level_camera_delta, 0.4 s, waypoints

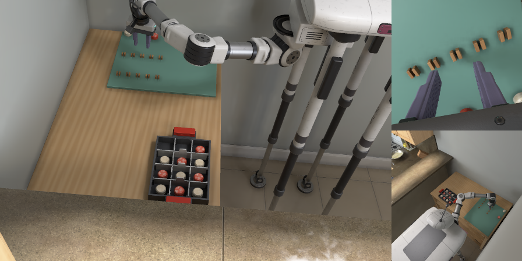R -144 1055 1448, 0 100 10, -97 -3 23, 42. Base. Camera 1140, 6 74 68, 100 -8 0

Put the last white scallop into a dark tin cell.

R428511646504480499500
